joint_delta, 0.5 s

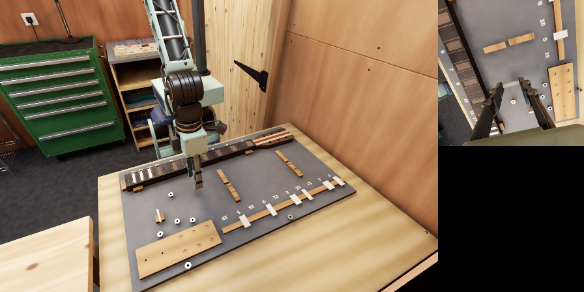R joints 35 30 23 114 -18 39 -89, 457 -128 81, 1 0 -100, 100 -5 1, 42. Torso joints 397. Base. Camera 879 -261 561, -69 35 -64, 46 89 -1

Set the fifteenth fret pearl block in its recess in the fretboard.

R641440497612513445367496 B500500500
